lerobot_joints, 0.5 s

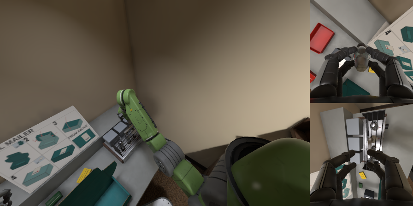R joints -21 0 79 43 135 127 -58, 583 -1 339, 33 13 -93, -76 -55 -35, 27, tips 18 -22 146, 18 21 146, -18 21 146, -18 -21 146. L joints 53 11 11 122 106 165 -142, 351 551 294, 26 34 -90, 94 -29 17, 20, tips 19 18 146, 18 -18 146, -18 -16 145, -18 16 145. Torso joints 819. Base. Camera 111 -27 873, 70 -26 -67, -34 -94 0
{"right_j1.pos": -21.2, "right_j2.pos": -0.3, "right_j3.pos": 79.5, "right_j4.pos": 43.3, "right_j5.pos": 135.3, "right_j6.pos": 126.6, "right_j7.pos": -58.3, "right_grip.pos": 21, "right_thumb_x.pos": 18.4, "right_thumb_y.pos": -21.5, "right_thumb_z.pos": 146.1, "right_index_x.pos": 18.4, "right_index_y.pos": 21.3, "right_index_z.pos": 146.5, "right_middle_x.pos": -18.4, "right_middle_y.pos": 21.4, "right_middle_z.pos": 146.5, "right_ring_x.pos": -18.4, "right_ring_y.pos": -21.4, "right_ring_z.pos": 146.5, "left_j1.pos": 52.8, "left_j2.pos": 10.7, "left_j3.pos": 10.9, "left_j4.pos": 122.2, "left_j5.pos": 105.5, "left_j6.pos": 164.6, "left_j7.pos": -142.4, "left_grip.pos": 16, "left_thumb_x.pos": 18.8, "left_thumb_y.pos": 17.6, "left_thumb_z.pos": 145.9, "left_index_x.pos": 18.4, "left_index_y.pos": -18.1, "left_index_z.pos": 145.7, "left_middle_x.pos": -18.4, "left_middle_y.pos": -16.4, "left_middle_z.pos": 145.2, "left_ring_x.pos": -18.4, "left_ring_y.pos": 16.2, "left_ring_z.pos": 145.4, "t1.pos": 818.8, "forward.pos": 0.0, "left.pos": 0.0, "turn_left.pos": 0.0}

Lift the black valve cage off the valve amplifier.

{"right_j1.pos": -21.3, "right_j2.pos": 18.9, "right_j3.pos": 64.8, "right_j4.pos": 23.4, "right_j5.pos": 131.8, "right_j6.pos": 131.6, "right_j7.pos": -61.5, "right_grip.pos": 21, "right_thumb_x.pos": 18.4, "right_thumb_y.pos": -21.3, "right_thumb_z.pos": 146.1, "right_index_x.pos": 18.4, "right_index_y.pos": 21.1, "right_index_z.pos": 146.7, "right_middle_x.pos": -18.4, "right_middle_y.pos": 21.1, "right_middle_z.pos": 146.7, "right_ring_x.pos": -18.4, "right_ring_y.pos": -21.1, "right_ring_z.pos": 146.7, "left_j1.pos": 52.9, "left_j2.pos": 10.5, "left_j3.pos": 11.1, "left_j4.pos": 122.3, "left_j5.pos": 105.4, "left_j6.pos": 164.7, "left_j7.pos": -142.6, "left_grip.pos": 4, "left_thumb_x.pos": 17.4, "left_thumb_y.pos": -1.7, "left_thumb_z.pos": 137.6, "left_index_x.pos": 20.4, "left_index_y.pos": 8.8, "left_index_z.pos": 132.7, "left_middle_x.pos": -16.4, "left_middle_y.pos": 7.7, "left_middle_z.pos": 134.2, "left_ring_x.pos": -16.4, "left_ring_y.pos": -7.9, "left_ring_z.pos": 134.4, "t1.pos": 818.8, "forward.pos": 0.0, "left.pos": 0.0, "turn_left.pos": 0.0}
